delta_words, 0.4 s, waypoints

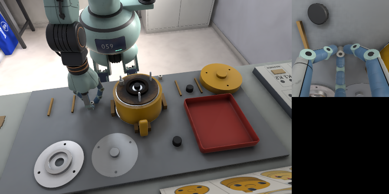R -202 488 417, 0 100 -1, 94 0 -35, 15, tips 0 -15 146, 13 7 146, -13 8 146. Base. Camera 518, -2 74 67, 100 2 0

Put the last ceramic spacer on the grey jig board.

R right 14 up 65 away 2 open 10t500495500i505503500m496502500 B500500500
